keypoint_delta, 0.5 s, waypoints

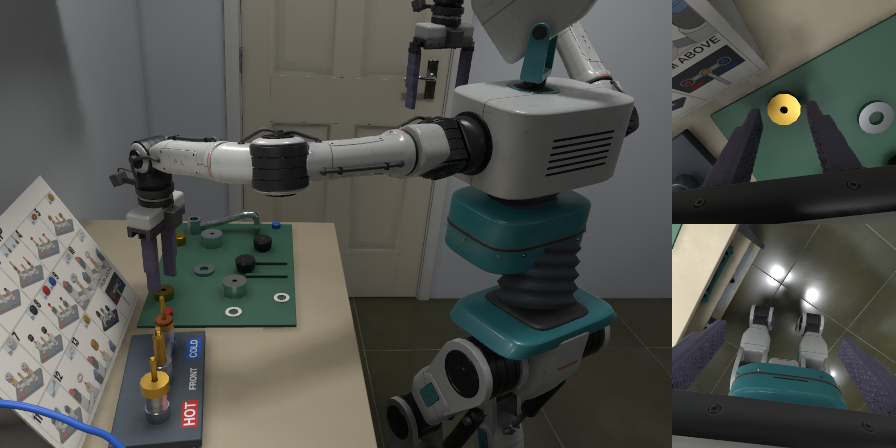R 243 323 1299, 0 100 0, 86 0 51, 128. L -310 631 986, 0 100 0, 26 0 97, 50. Base. Camera 685, 3 45 89, 100 -6 0

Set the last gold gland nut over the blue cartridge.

R500500500 L500522500525499487477499511
